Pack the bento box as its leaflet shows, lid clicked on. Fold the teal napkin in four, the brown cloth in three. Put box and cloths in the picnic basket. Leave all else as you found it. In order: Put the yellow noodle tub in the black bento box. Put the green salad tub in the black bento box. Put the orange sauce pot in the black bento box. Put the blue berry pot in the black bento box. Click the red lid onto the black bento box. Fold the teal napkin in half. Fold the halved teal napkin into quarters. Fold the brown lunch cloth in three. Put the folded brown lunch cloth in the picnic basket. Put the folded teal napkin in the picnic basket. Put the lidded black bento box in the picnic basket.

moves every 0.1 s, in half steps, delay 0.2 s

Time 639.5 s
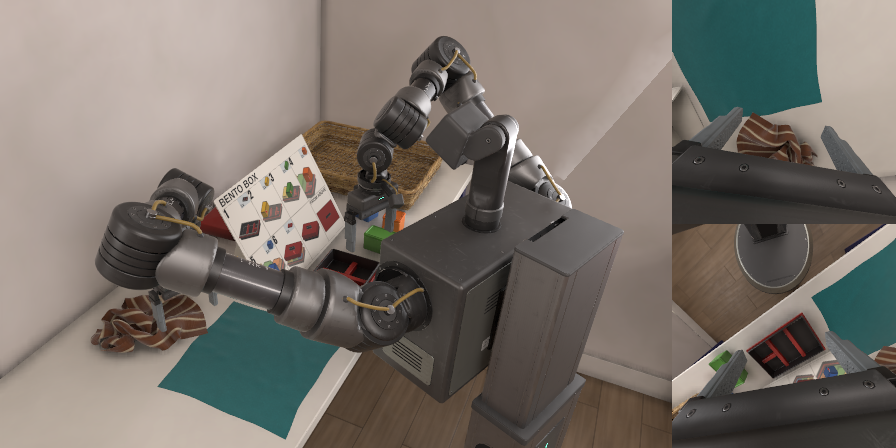C533 R524690525500600500426500433110e561608574 L429712484500600500426500433110e433627425

hold
R500498500 L500498500
R500492500e500492500 L500492500e500492500
R500482500e500482500 L500482500e500482500
R500472500e500472500 L502472501e500472500
R502466501e500464500 L502464501e500464500
R502458501e500458500 L502456501e500458500
R500448500e503452499 L500448500e501452498
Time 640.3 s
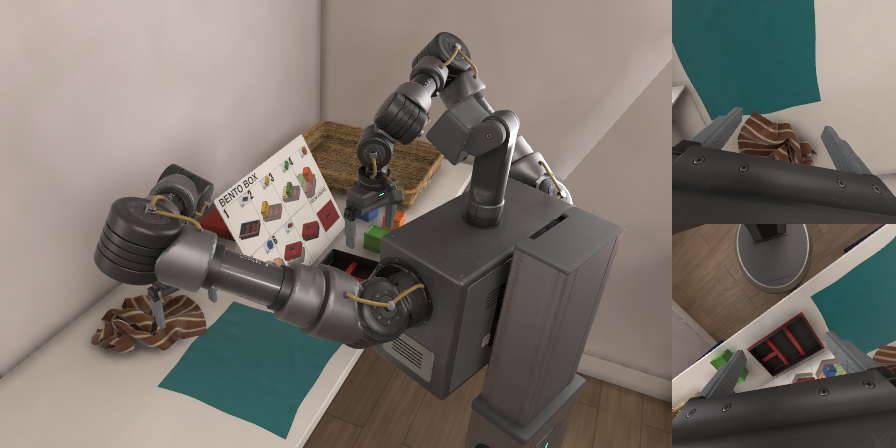C533 R523687525500600500426500433110e561605574 L429709484500600500426500432110e433624425

R501444498e503450497 L500444500e503450499
R501446498e503450497 L500446500e503452499
R503452499e502454501 L500452500e500454500
R500454500e500454500 L500454500e500454500
R500456500e500456500 L500456500e500454500
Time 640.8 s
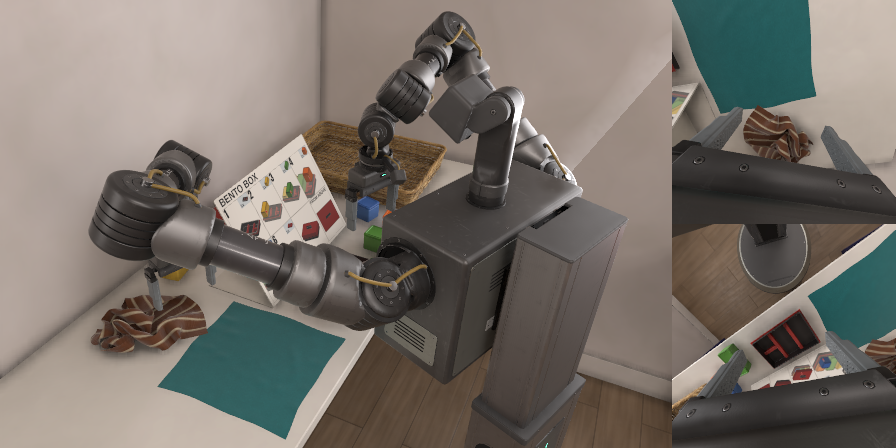C533 R524674525500600500426500433110e562591574 L429696484500600500426500433110e433610425

R500456500e500456500 L500456500e500456500
R500458500e499456502 L501458498e500456500
R500454500e499454502 L501456498e500456500
R500456500e497454501 L500456500e500454500
R500452500e500452500 L499452502e500452500
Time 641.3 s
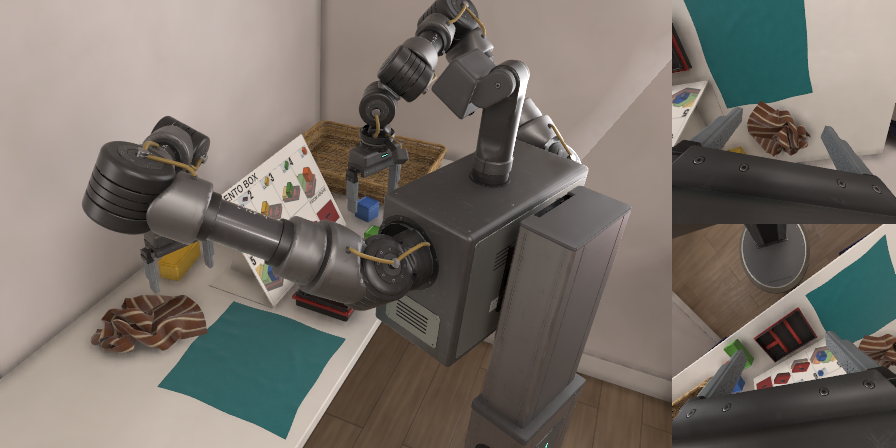C533 R524664525500600500426500433110e562582574 L429686484500600500426500433110e433602425

R502454501e500454500 L502454501e500454500
R502454501e500454500 L502454501e500456500
R502454501e500454500 L502452501e500454500
R500454500e500454500 L500452500e500454500
R500454500e500454500 L500454500e500454500
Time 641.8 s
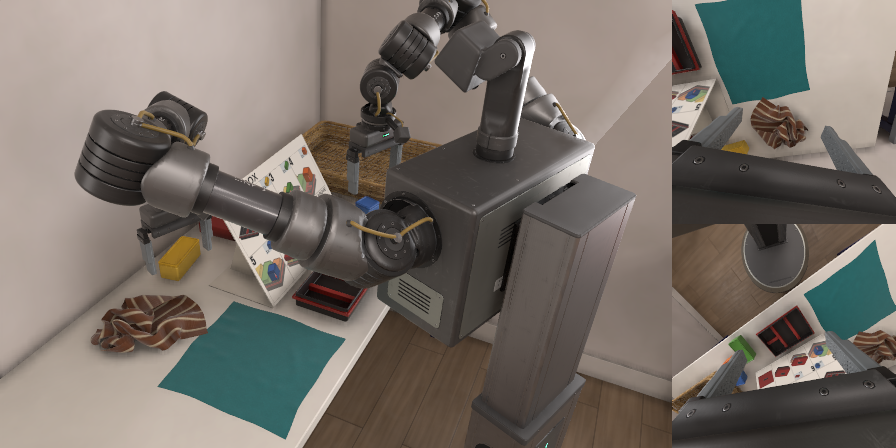C533 R524652525500600500426500433110e561569574 L429674484500600500426500433110e433588425

R500454500e500454500 L500454500e500454500
R500454500e500454500 L500454500e500454500
R500456500e497456501 L500456500e500456500
R500456500e497456501 L501456498e500454500
R500454500e498454499 L500454500e500454500
